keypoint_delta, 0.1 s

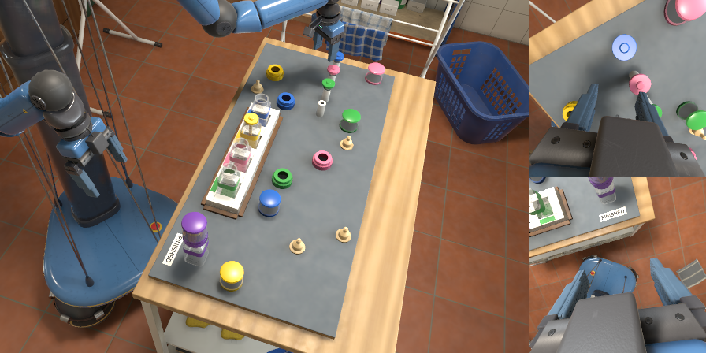R -280 869 645, 30 95 -13, -40 0 -92, 94. L 260 974 1237, 11 99 8, 59 0 -80, 58. Base. Camera 1950, 6 80 60, 100 -7 0

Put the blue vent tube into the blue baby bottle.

R500500500 L537510525505499508495499500 B500500500
